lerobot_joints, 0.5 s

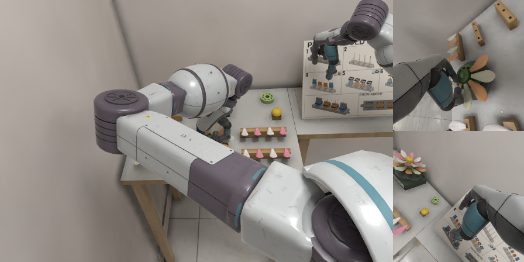R joints 62 37 -35 119 35 -101 45, 681 -164 250, 0 0 -100, 100 0 0, 46, tips 22 12 153, 22 103 155, 8 54 93. L joints 105 40 -111 99 -98 102 -33, 624 242 71, -25 -12 -96, 4 -99 12, 5, tips 24 -40 133, 26 -76 135, 9 -54 93. Torso joints 525. Base. Camera -100 410 928, 68 -10 -72, -25 -96 -11
{"right_j1.pos": 61.6, "right_j2.pos": 36.6, "right_j3.pos": -34.9, "right_j4.pos": 119.2, "right_j5.pos": 35.3, "right_j6.pos": -101.4, "right_j7.pos": 44.9, "right_grip.pos": 39, "right_thumb_x.pos": 21.7, "right_thumb_y.pos": 12.4, "right_thumb_z.pos": 153.4, "right_index_x.pos": 21.6, "right_index_y.pos": 103.4, "right_index_z.pos": 154.6, "right_middle_x.pos": 8.3, "right_middle_y.pos": 54.0, "right_middle_z.pos": 93.1, "left_j1.pos": 104.8, "left_j2.pos": 39.9, "left_j3.pos": -110.6, "left_j4.pos": 98.9, "left_j5.pos": -98.1, "left_j6.pos": 101.7, "left_j7.pos": -33.1, "left_grip.pos": 4, "left_thumb_x.pos": 23.7, "left_thumb_y.pos": -39.7, "left_thumb_z.pos": 132.8, "left_index_x.pos": 26.4, "left_index_y.pos": -76.3, "left_index_z.pos": 135.3, "left_middle_x.pos": 8.7, "left_middle_y.pos": -53.9, "left_middle_z.pos": 92.6, "t1.pos": 525.0, "forward.pos": 0.0, "left.pos": 0.0, "turn_left.pos": 0.0}

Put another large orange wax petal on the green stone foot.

{"right_j1.pos": 61.7, "right_j2.pos": 36.5, "right_j3.pos": -35.0, "right_j4.pos": 119.3, "right_j5.pos": 35.3, "right_j6.pos": -101.6, "right_j7.pos": 45.0, "right_grip.pos": 38, "right_thumb_x.pos": 21.6, "right_thumb_y.pos": 12.6, "right_thumb_z.pos": 153.4, "right_index_x.pos": 21.6, "right_index_y.pos": 103.6, "right_index_z.pos": 154.6, "right_middle_x.pos": 8.3, "right_middle_y.pos": 54.0, "right_middle_z.pos": 93.0, "left_j1.pos": 106.0, "left_j2.pos": 42.7, "left_j3.pos": -108.9, "left_j4.pos": 100.4, "left_j5.pos": -95.3, "left_j6.pos": 102.5, "left_j7.pos": -32.0, "left_grip.pos": 5, "left_thumb_x.pos": 23.7, "left_thumb_y.pos": -40.1, "left_thumb_z.pos": 132.8, "left_index_x.pos": 26.2, "left_index_y.pos": -76.5, "left_index_z.pos": 135.5, "left_middle_x.pos": 8.7, "left_middle_y.pos": -54.0, "left_middle_z.pos": 92.1, "t1.pos": 525.0, "forward.pos": 0.1, "left.pos": -0.1, "turn_left.pos": 0.0}
